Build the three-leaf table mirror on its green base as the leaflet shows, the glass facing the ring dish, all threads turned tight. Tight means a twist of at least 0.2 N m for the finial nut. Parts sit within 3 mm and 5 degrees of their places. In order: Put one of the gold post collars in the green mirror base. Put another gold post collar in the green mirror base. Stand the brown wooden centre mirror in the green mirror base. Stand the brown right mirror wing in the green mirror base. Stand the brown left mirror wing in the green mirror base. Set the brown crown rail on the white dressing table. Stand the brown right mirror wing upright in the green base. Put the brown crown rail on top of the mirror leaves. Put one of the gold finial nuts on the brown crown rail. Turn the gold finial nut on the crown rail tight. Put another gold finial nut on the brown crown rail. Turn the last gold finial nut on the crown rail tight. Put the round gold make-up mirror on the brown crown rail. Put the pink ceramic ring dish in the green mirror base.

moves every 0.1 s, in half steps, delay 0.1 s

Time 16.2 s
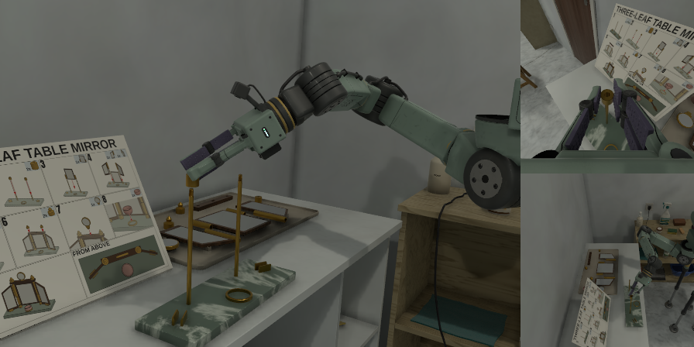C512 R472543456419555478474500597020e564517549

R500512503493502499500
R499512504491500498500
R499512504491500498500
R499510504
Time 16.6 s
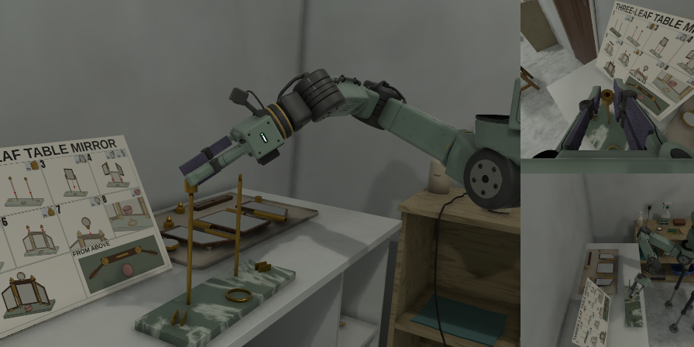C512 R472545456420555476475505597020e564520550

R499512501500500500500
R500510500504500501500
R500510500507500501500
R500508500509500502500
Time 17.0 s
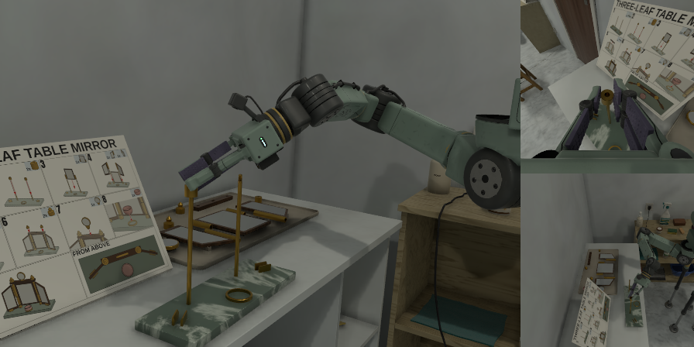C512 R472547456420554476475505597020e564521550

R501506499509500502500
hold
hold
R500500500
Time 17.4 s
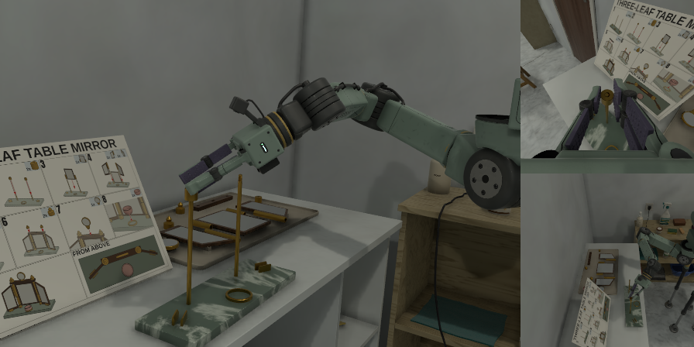C512 R472548456419555479475500597020e563520549

hold
R500502500
R500520500
R500542500
R500568500
R500590500
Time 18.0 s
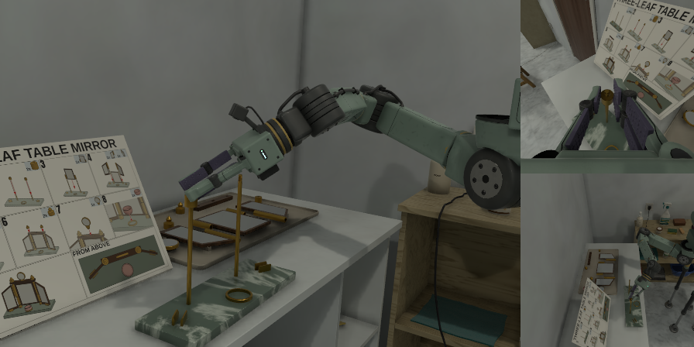C512 R472554456419555479475500597020e562524550

R500602500
R500604500
R500604500
R500600500
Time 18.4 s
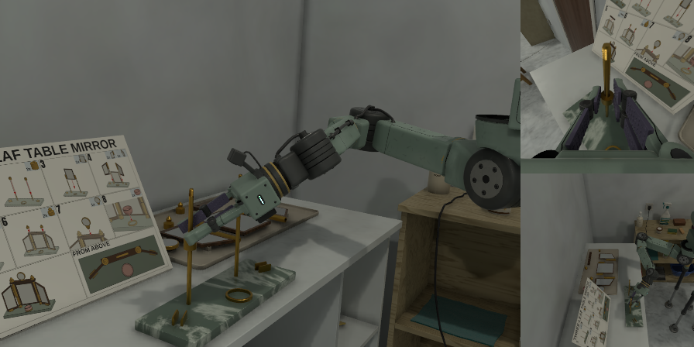C512 R472575456419554479475500597019e560539551

R501590501
R501578501
R501550501
R500526500
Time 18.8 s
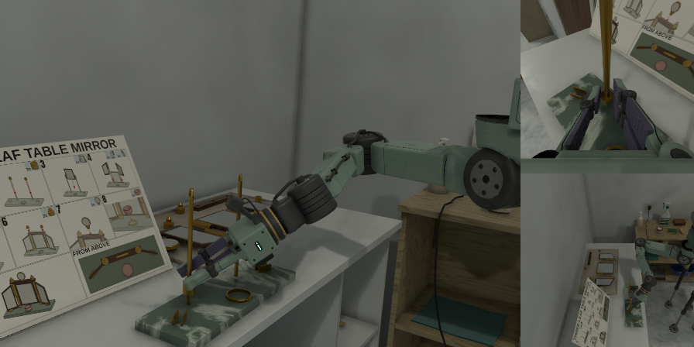C512 R472592456419554478474500597019e560550551

hold
R500504500
hold
hold
R500502500501500499514
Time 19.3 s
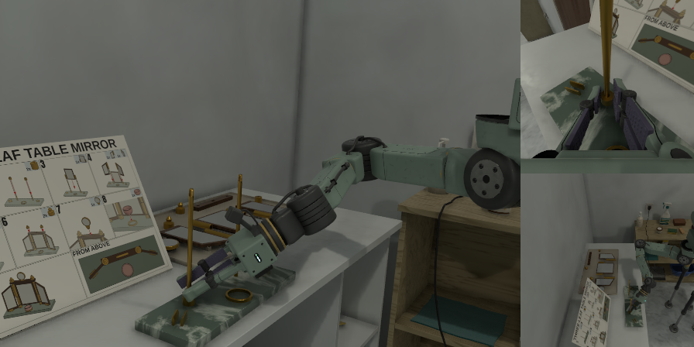C512 R472594456419554479475500597019e560551551

hold
hold
hold
hold
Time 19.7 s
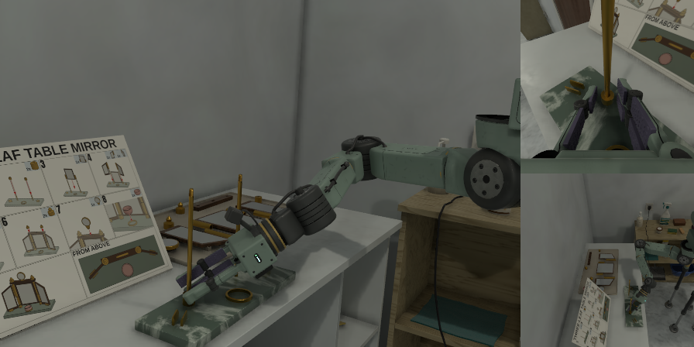C512 R472594456419555479475500597033e560550550

hold
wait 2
R513492503
R526482507499500499508
R542470507500502494500
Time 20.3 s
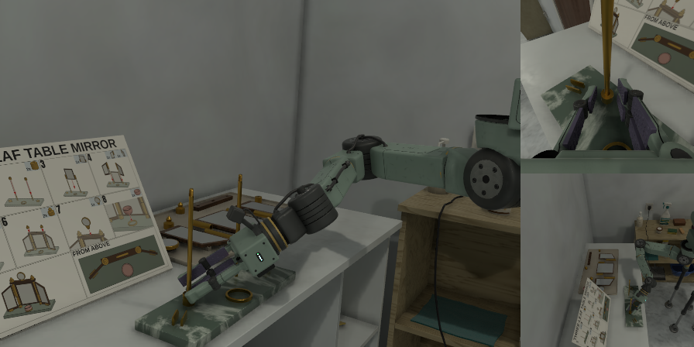C512 R475593457419555479475500597033e561549552

R549462506502504489500
R551458503504508477500
R549460498505514467500
R547462501507520458500
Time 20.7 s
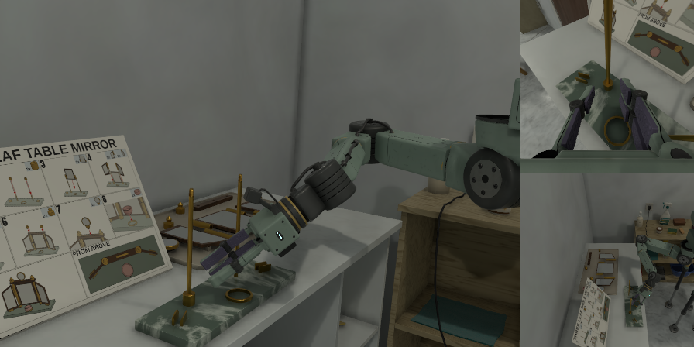C512 R485585458427567485481502598041e561536551

R548462513511524451500
R552460535514532451500
R556458558517538451500
R553460585519542458500
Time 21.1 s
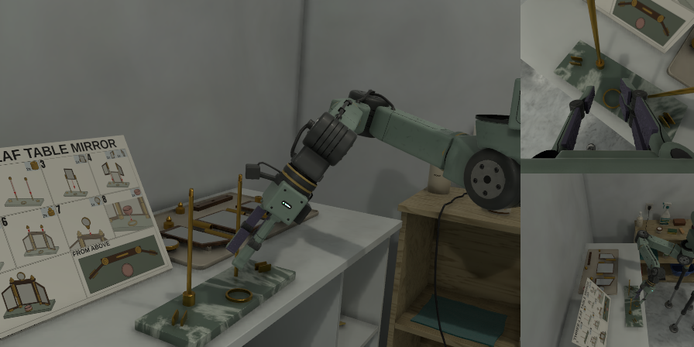C512 R495577464452587505502496600041e558520546

R549466602521544465500
R542472618521544473500e542454510
R536480623519540482500e552464517
R530484629518538486500e562470523
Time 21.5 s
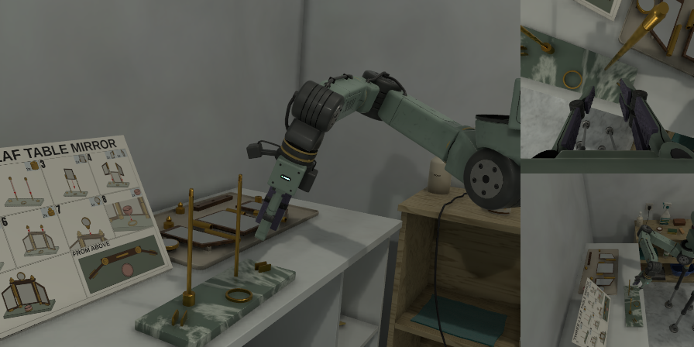C512 R504571487474593528529480594041e566511548

R525488632518538492500e564478525
R521492631517536496500e565482523
R519494629516534500500
R516498632514532502500
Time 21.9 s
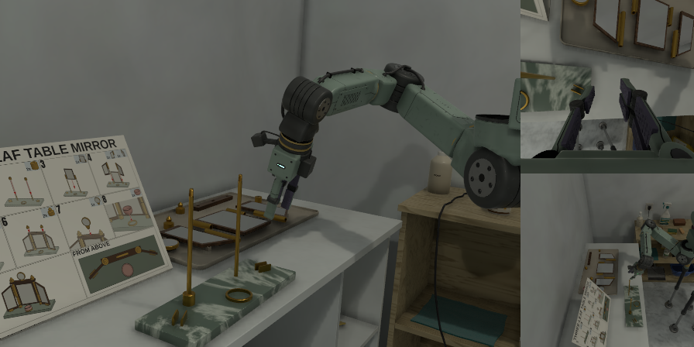C512 R509569514486589543550469581041e580508553

R515500631514530502500e558496516
R512502634514532505500e555496514
R509502631515530508500e549498511
R506504629513530509500e542504510
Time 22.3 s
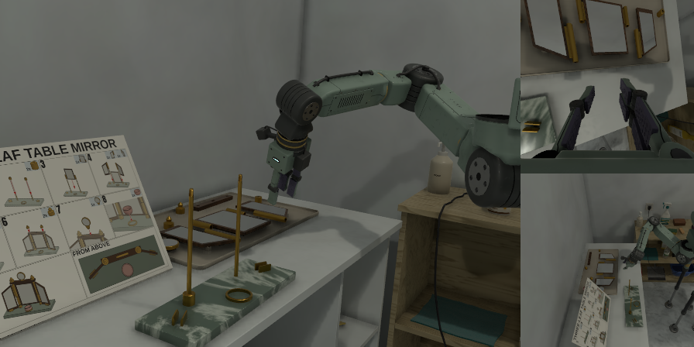C512 R512569541494585553567465565041e592508557

R505506630513530509500e535508509
R504508632513530509500e529512510
R501510629513528512500e519514509
R498514632515530513500e513518509
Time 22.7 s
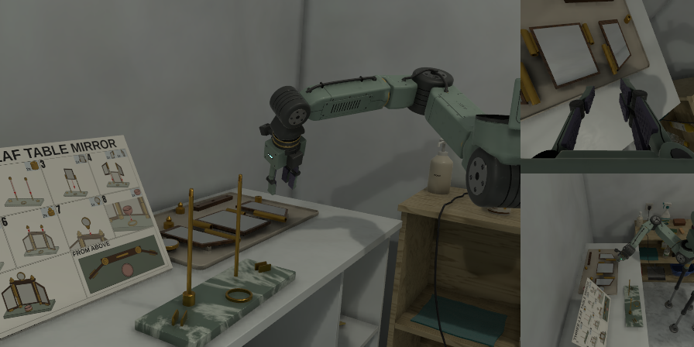C512 R513571568501580560582465546041e598510559

R495516632514530515500e503522508
R492518629514530515500e493526507
R489520630515530516500e485530508
R483524624514530518500e472536507
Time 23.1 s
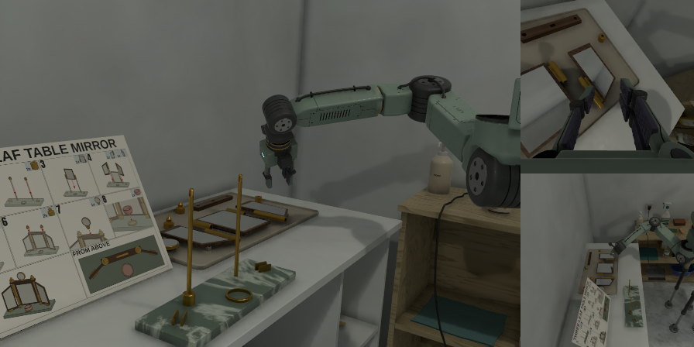C512 R512575595507575566592470523041e597516560

R479526626515534519500e461542505
R473532621515538522500e443548501
R467538612517538523500
R459544600518540524500
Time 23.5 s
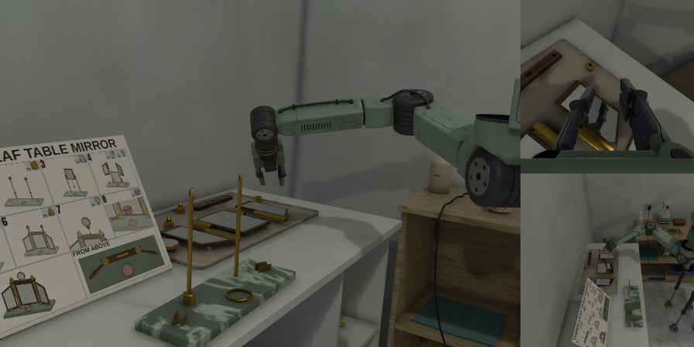C512 R507581620516569570598483495041e585526560

R455544578518538524500
R461538551515532522500
R468528530512522516500
R480514514508510509500
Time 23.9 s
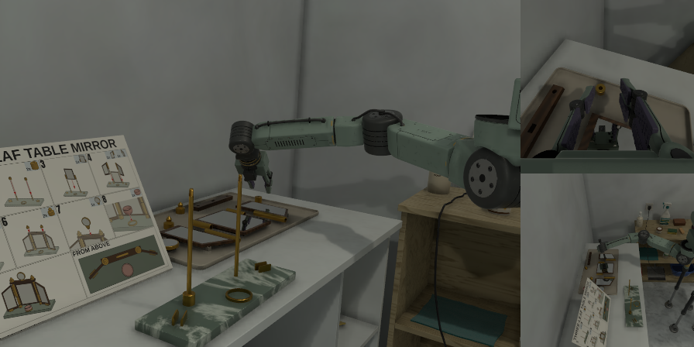C512 R500589632523565572596498471041e569537556

hold
R497500500501500501500
hold
hold
R499508504
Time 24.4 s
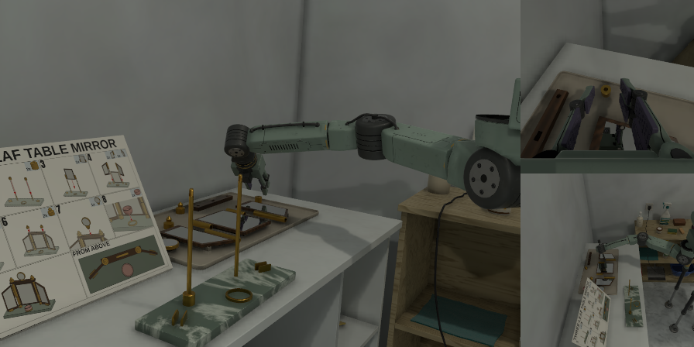C512 R499589633523565573595500470041e568538555

R501516511
R501524517
R503526521
R504526520
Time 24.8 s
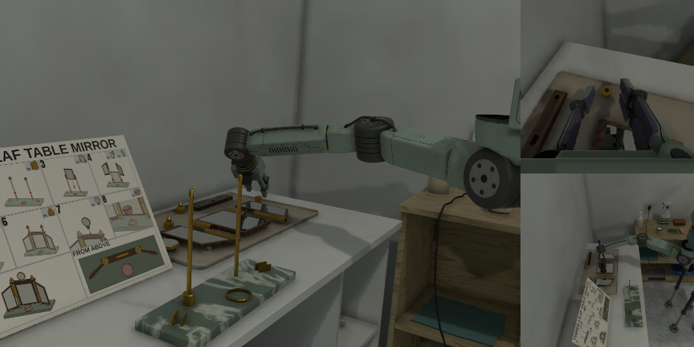C512 R499593636523565573595500470041e566541554

R504524517
R503518511
R503512508501498501468
hold
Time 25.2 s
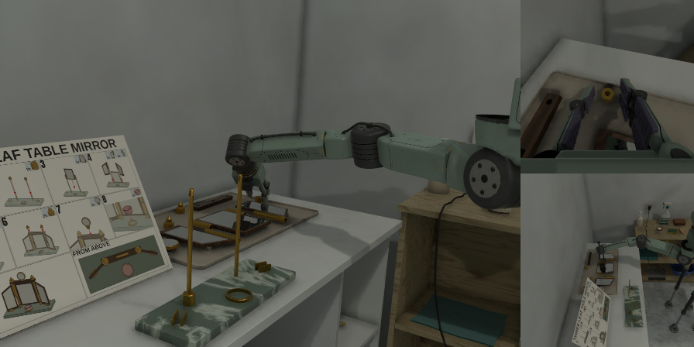C512 R500597639523565573595500470041e566543554

R500502503500500500500
hold
hold
hold
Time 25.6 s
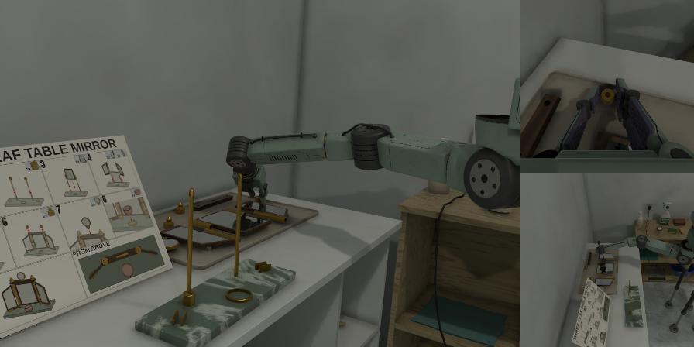C512 R500598639523565573595500470021e565544554

hold
hold
hold
hold
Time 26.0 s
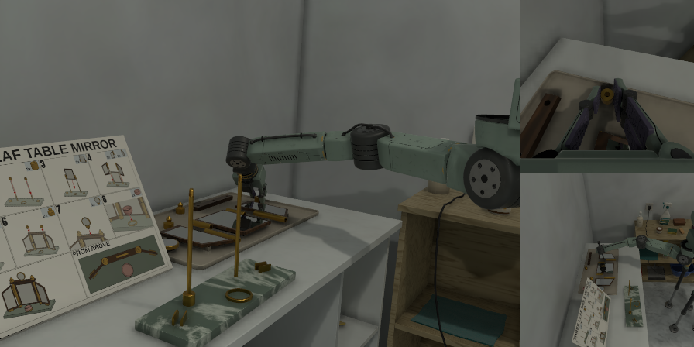C512 R500598639523565573595500470021e565544554

R500484500
R499468499504496498500
R493452493511488497500e525464511
R485446487518478495500e536454516
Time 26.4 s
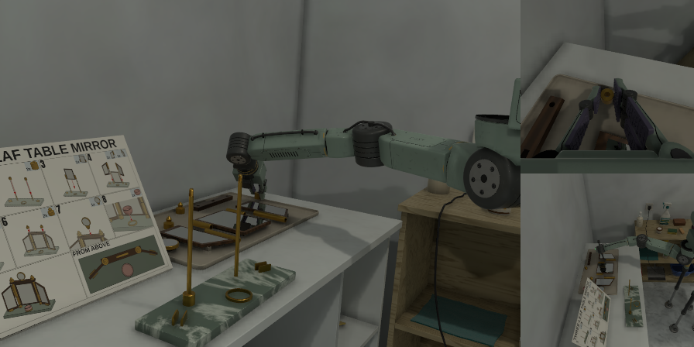C512 R499592639521562576596500474021e568540555

R476440479528466495500
R468444464537454498500
R461448447540444503500
R458450430539440508500
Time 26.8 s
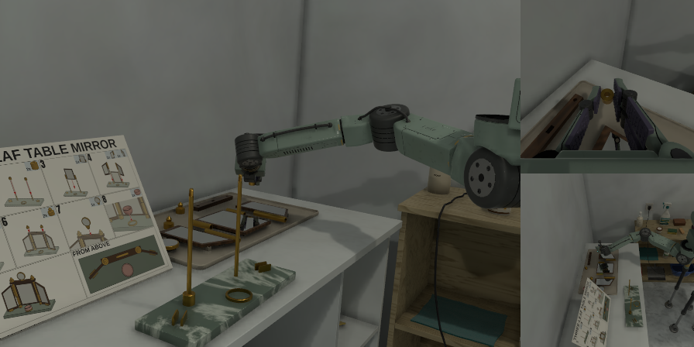C512 R493580631495541591600501505021e581530560

R457452413533438514500
R456454399529436518500
R457452389524434521500e571474507
R458450382518434522500e573482506
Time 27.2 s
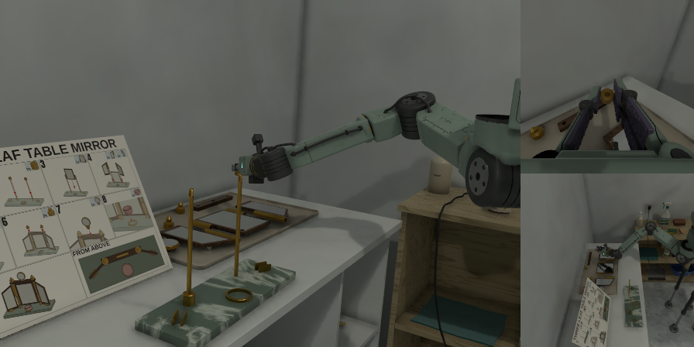C512 R484570611451518585587507549021e597523562

R460452379512434519500e568492504
R462454378511432518500
R464454372509430514500
R468458373505430510500
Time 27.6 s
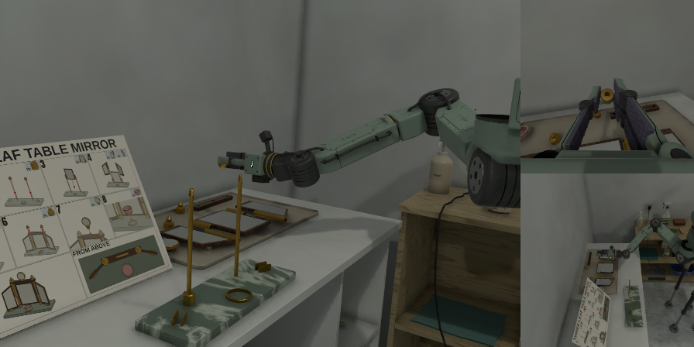C512 R476561586416505555555510583021e610522563

R471460367503428503500
R477464370504428496500
R482464369505428488500
R492466367506428484500
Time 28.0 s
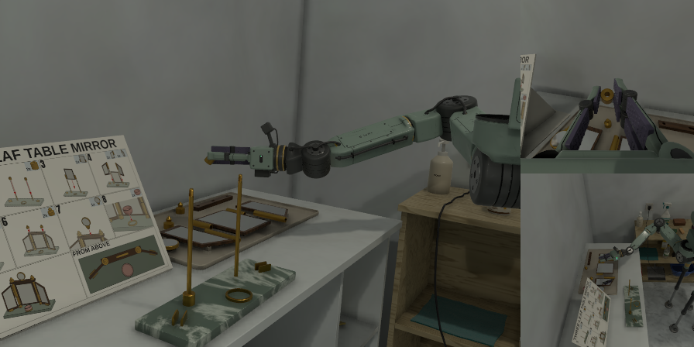C512 R471554557400507507507508599021e619526563

R505468371509432478500
R515468372511434475500
R528466372515436471500
R538468376518438471500
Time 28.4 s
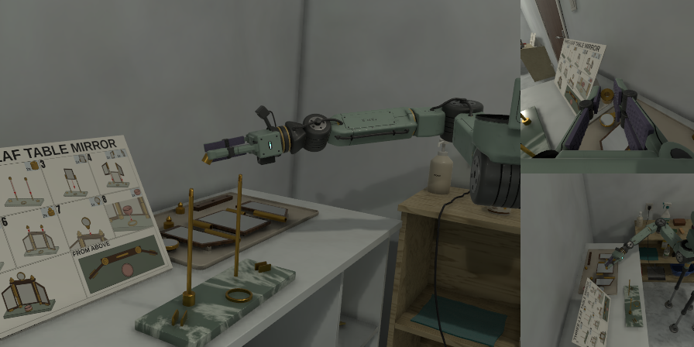C512 R475548531410525464463503593021e619525563

R551466377522440469500
R557466382524444470500
R563470390527450473500
R562474406527456476500
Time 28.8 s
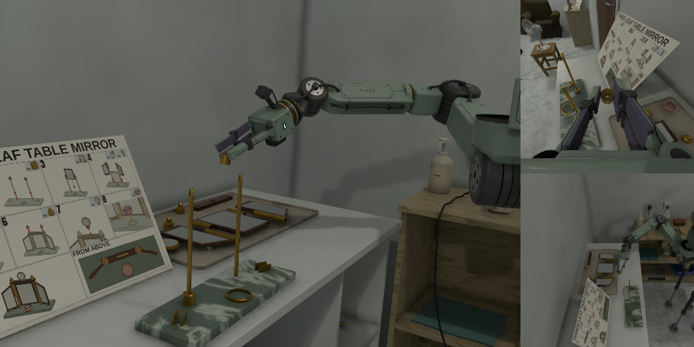C512 R486542506438551441431500572021e613513560

R552478429521466479500e470470489
R537484452516476485500e472496499
R517490478507486493500
R504494493
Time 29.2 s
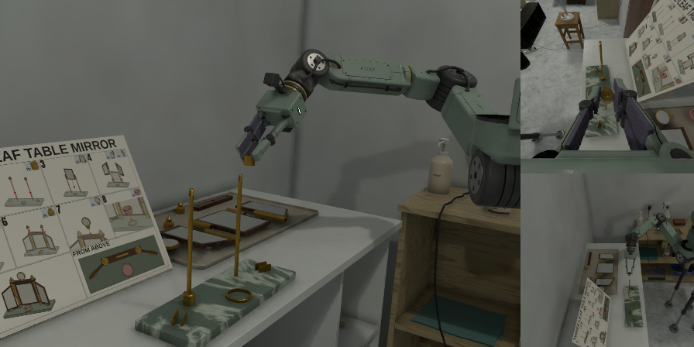C512 R495540495455565438419500559021e609508559

hold
hold
hold
hold
R492502491e488512505
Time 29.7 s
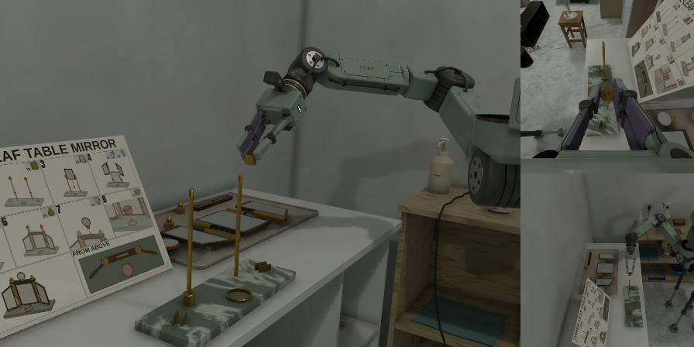C512 R495539495456564437419501558021e608509559

R485506478e475520507
R478512470e468514503
R477516472501500501500
R485514481
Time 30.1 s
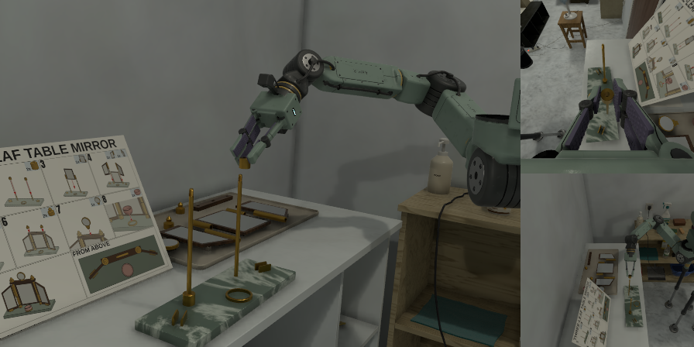C512 R491541490456564437418500558021e602511559

R494510492
R500510500497502497500
R499512501497500495500
R497514503495500493500
